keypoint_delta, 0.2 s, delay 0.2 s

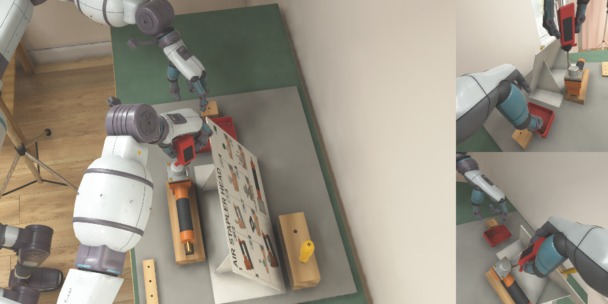R -86 1153 680, 3 100 -2, 83 -2 56, 36, tips 24 26 154, 30 82 155, 6 83 153. L -85 1274 902, 5 94 -35, -81 24 53, 48, tips 22 -11 153, 22 -104 155, 9 -54 93. Base. Camera 1465, 2 87 50, 100 -2 0

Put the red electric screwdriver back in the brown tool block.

R497495501521500503483500498t509541487i499479492m500488495 L499500500503499499496501504t500501500i500500500m500500500 B500500500
